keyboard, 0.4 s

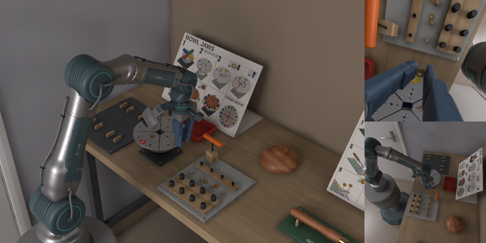R -19 1088 1377, -5 100 -6, -72 -8 -69, 17. Base. Camera 1202, 0 59 81, 100 1 0

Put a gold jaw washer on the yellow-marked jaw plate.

> a42 r2 w45 x4
